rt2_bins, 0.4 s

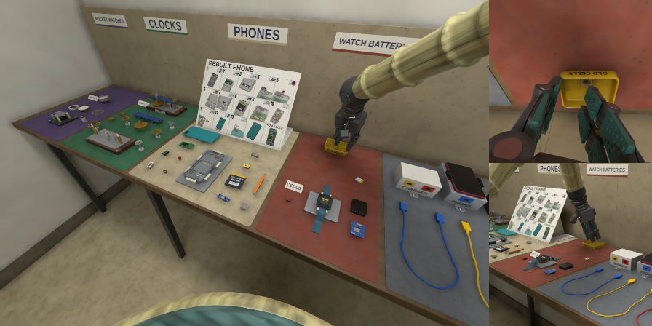R 859 -27 66, 35 -13 -93, 36 93 0, 34. Base. Camera 125 37 515, 67 33 -67, 44 -90 0

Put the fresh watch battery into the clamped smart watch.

0 96 105 129 127 128 27 178 128 128 128
